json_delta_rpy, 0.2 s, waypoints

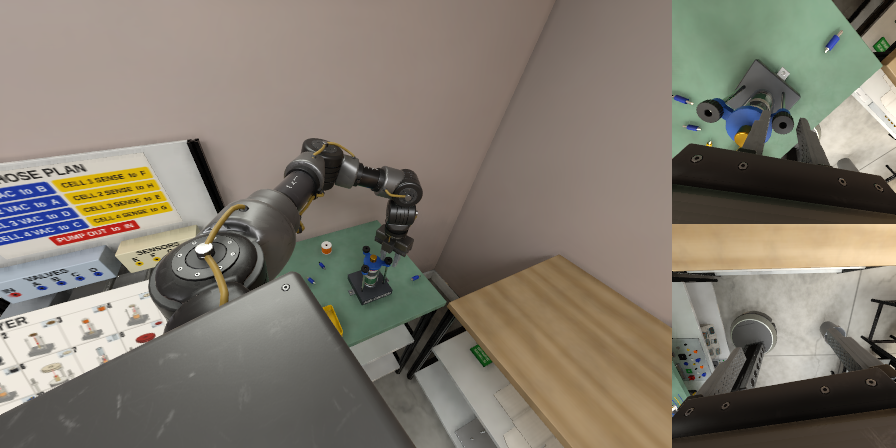R 421 -472 1320, 0 0 -100, 0 -100 0, 110. L 534 391 1031, 0 0 -100, 25 -97 0, 36. Head 56 41. Camera 97 70 1635, 42 63 -65, 83 -56 0

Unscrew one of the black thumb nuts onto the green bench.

{"right": {"position": {"x": 0.3, "y": 0.4, "z": 0.2}}, "left": {"position": {"x": -0.2, "y": 0.4, "z": -0.4}, "rotation": {"roll": 0.0, "pitch": 0.0, "yaw": -7.4}}}
